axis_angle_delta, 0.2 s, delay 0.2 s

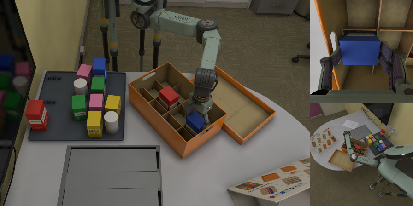R 848 6 123, 8 3 -100, -95 -29 -9, 80. Base. Camera 1389 -469 1098, -55 28 -79, 37 93 6

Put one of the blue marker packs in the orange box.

position: 0.2 0.2 0.6; rotation: 0.26 -0.97 0.00 6.0
base: 0.0 0.0 0.0
